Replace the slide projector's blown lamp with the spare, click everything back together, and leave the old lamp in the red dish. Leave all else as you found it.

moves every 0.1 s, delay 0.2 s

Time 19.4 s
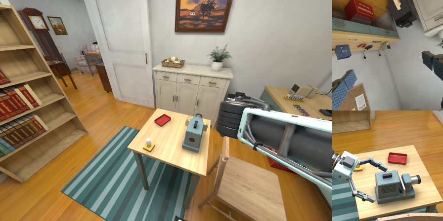C536 R587566332572538558440492579138e551512209

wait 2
R499502501502502503500
R498505503504504508500
R496508504507507513500
R494511506510510517500
R492514508512513521500
R489517510514517525500
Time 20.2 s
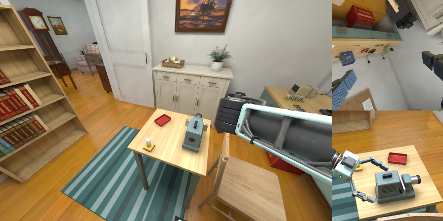C536 R586569334570544556449477583138e550511213

R486519511516520528500
R483520513517522530500
R479522515519526533500
R476523516519529533500
R473522518518531534500
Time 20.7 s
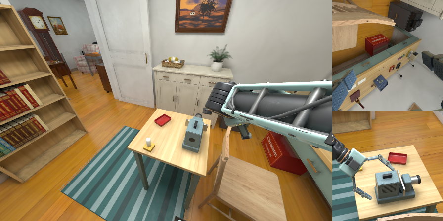C536 R578579340562563547503438578138e546508226

R471521520517532533500
R470520521516533533500
R469518520514532531500
R470515520512532529500
R472514520510530527500
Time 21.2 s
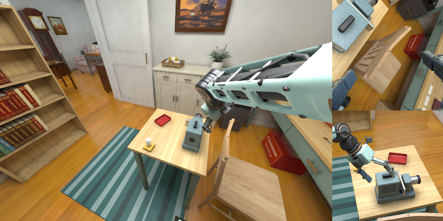C536 R563591351542582539579446529138e543507241

R474512519509528524500
R477509516507524520500
R480507514505521518500
R485506512503516514500
R490504508502511509500
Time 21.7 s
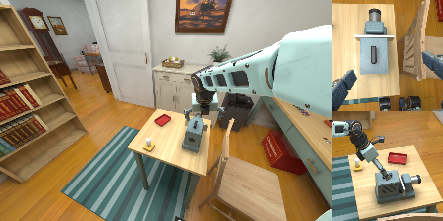C536 R548598361522590536596487474138e541509253

R493502504502506505500
R497500502501502502500
hold
hold
hold
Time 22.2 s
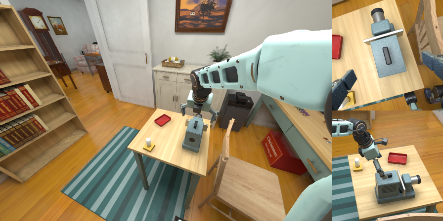C536 R544599364516592536591500459138e540509255

R502507504500499501460
R504515510500498501460
R505524513500498501460
R504528512500499501460
R503525506500499500460
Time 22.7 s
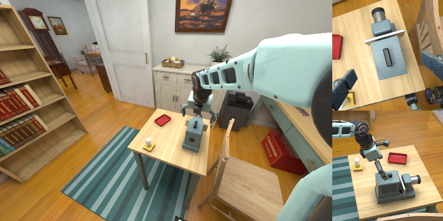C536 R545603367515592536592501461127e540510260

R501518502500500500460
R500510499500500500460
R500505500500500500460
R500501500501500500460
R500500500501500500460
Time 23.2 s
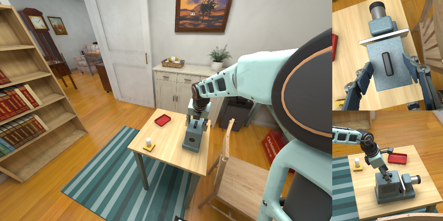C536 R546614370514592536592501462055e539512265

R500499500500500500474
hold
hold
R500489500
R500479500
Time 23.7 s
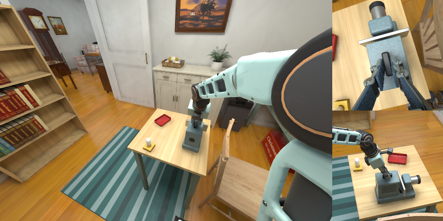C536 R546614370514592536592501461016e539512265

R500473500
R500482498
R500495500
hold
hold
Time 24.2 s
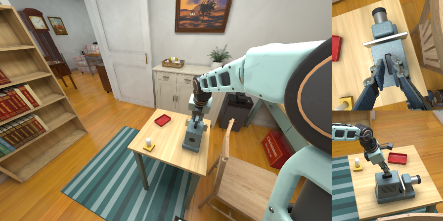C536 R546605369514592537592501462016e540511262

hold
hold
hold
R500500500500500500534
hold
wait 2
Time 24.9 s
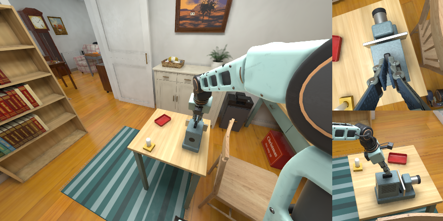C536 R546606369514592536592501462008e540511262

hold
hold
R500501500
R500508500
R500516500
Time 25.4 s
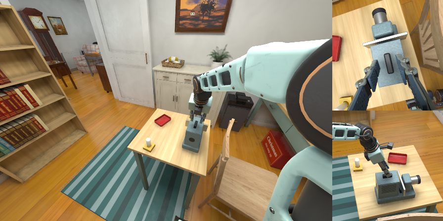C536 R546606370514592536592501462040e540511262

R500518500500501500500
R500515501
R500509500
R500503500
hold
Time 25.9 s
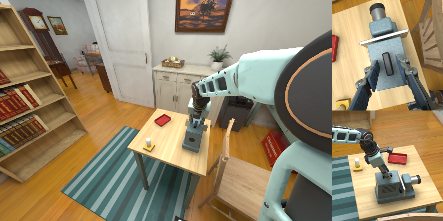C536 R546613370514592536592501461040e539512265

R500499500500500500460
R500500500
hold
hold
hold
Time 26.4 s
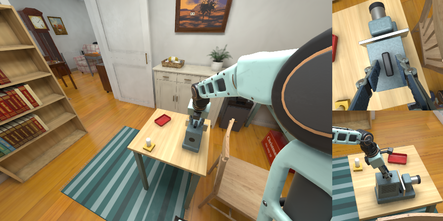C536 R546613370514592536592501461029e539512265

hold
hold
hold
hold
hold
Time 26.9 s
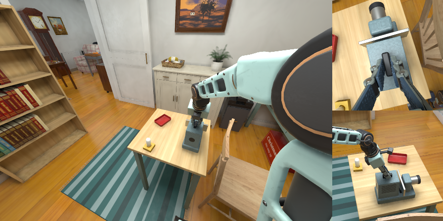C536 R546613370514592536592501461015e539512265

R500489500
R500479500
R500479500
R500485500
R500492500
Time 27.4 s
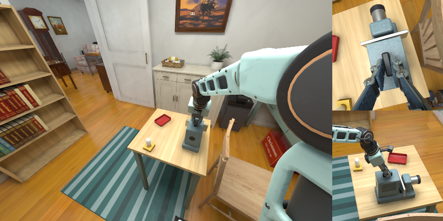C536 R546608370514592536592501461015e540511263

hold
hold
R500490500
R500478500
R500465500
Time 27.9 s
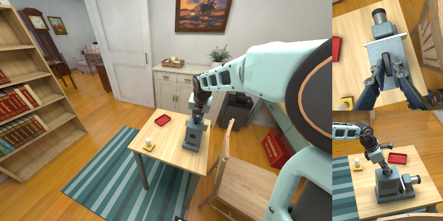C536 R546605370514592536592501461015e540511261

R500456500
R498450501
R495450503501499500500
R485457509501497500500
R474467516500495500500
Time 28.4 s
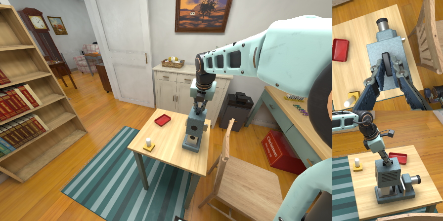C536 R545583370514592536592501461015e541510257

R465489522500493499500
R461510524501492500500
R461524523501492500500
R465530520501493501500
R470537517500494501500
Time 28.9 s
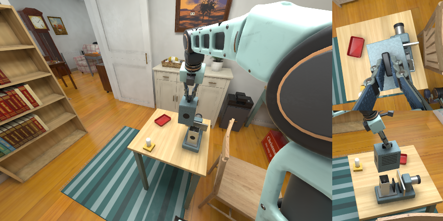C536 R529576380510592537596501472015e537513269

R477542513500495500500
R483547510500496500500
R489549506
R495547502500499501500
R499542500
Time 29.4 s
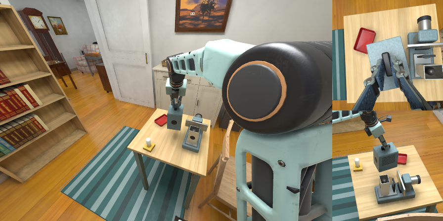C536 R515599388507592538598501481015e532518279

R501532499
R501521499
R500509499
hold
hold
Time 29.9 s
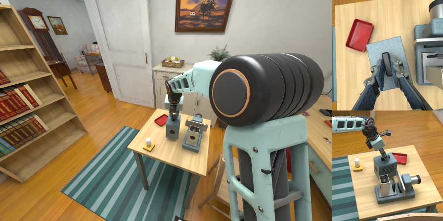C536 R515617389506592538598502482015e531521283

hold
hold
R500506499
R500514499501500499500
R500516499
R500511499
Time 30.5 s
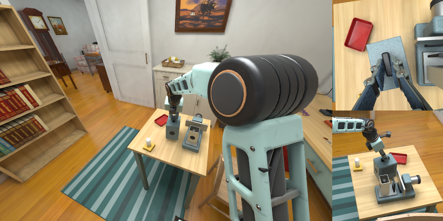C536 R515621389506592539598501482015e531521284

R501508499
R500506500500500500525
R500503500
hold
hold
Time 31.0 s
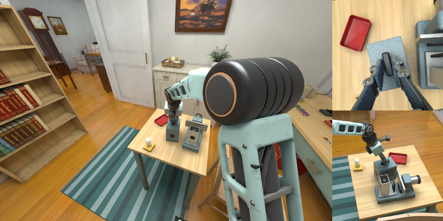C536 R515625389507592539598501482029e530522285

hold
hold
R500491500
R501479500
R504466496500501500500
R510459491500502500539
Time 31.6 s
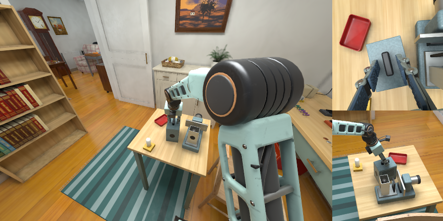C536 R515623389507592539598501482040e530521283

R520465482500504500500
R531477474500507500500
R537494468499508500500
R538507467499508500500
R535514469499508499500
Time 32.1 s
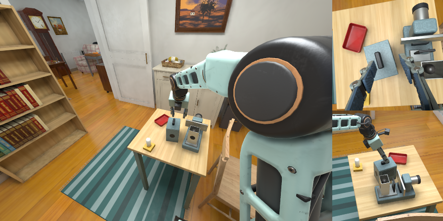C536 R525606379509592539597501474069e536513269

R532514472499507499500
R524511478499505500500
R516507486500504500500
R508503493
hold
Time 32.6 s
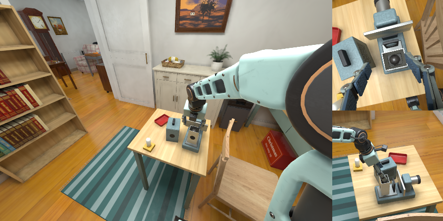C536 R542612364514592537593501462079e539510259

R500500500
hold
hold
hold
R501505504
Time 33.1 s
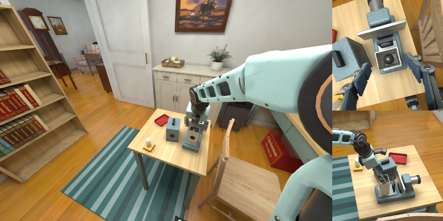C536 R543613363515592537592501461079e540510259

R503510507499500500500
R503517508
R502520505
R501517502
R501512501500500500473
